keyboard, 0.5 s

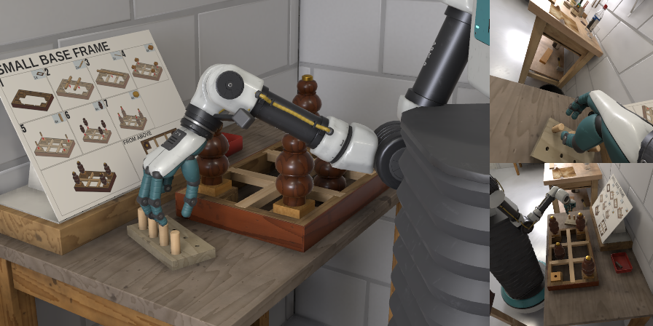R -122 475 1080, 0 100 0, -85 0 -53, 31, tips 15 24 124, 24 70 126, 6 70 125, -10 41 66, -21 39 59. Base. Camera 566, 0 34 94, 100 1 0

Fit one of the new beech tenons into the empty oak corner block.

> d1 f24 w2
